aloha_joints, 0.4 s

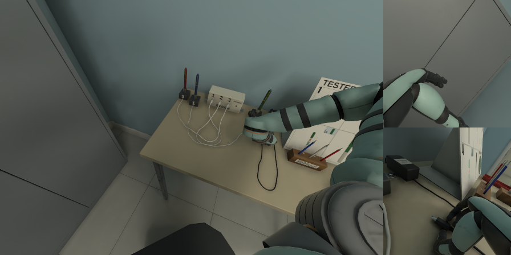R joints 98 94 -126 125 -155 101 -19, 354 -500 818, 31 -22 -93, -58 -82 0, 12, tips 14 22 90, 14 56 91, 6 36 62. L joints 40 118 22 135 -141 82 -40, 434 257 1338, 86 -50 -7, -51 -86 -4, 81, tips 13 10 103, 18 -89 104, 3 -89 105. Torso joints 192. Base. Head -24 39. Camera 168 -35 1308, 57 -31 -76, -40 -91 8
[0.704, 2.066, 0.376, 2.360, -2.460, 1.428, -0.690, 1.00, 0.013, 0.010, 0.103, 0.018, -0.089, 0.104, 0.003, -0.089, 0.105, 1.711, 1.647, -2.206, 2.178, -2.698, 1.768, -0.331, 0.15, 0.014, 0.022, 0.090, 0.014, 0.056, 0.091, 0.006, 0.036, 0.062, 0.192, 0.000, 0.000, 0.000, -0.416, 0.686]

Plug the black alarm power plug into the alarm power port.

[0.703, 2.067, 0.376, 2.360, -2.460, 1.427, -0.689, 1.00, 0.013, 0.010, 0.103, 0.018, -0.089, 0.104, 0.003, -0.089, 0.105, 1.709, 1.648, -2.205, 2.177, -2.698, 1.765, -0.330, 0.06, 0.015, 0.026, 0.090, 0.015, 0.050, 0.091, 0.006, 0.037, 0.062, 0.192, 0.000, 0.000, 0.000, -0.415, 0.686]
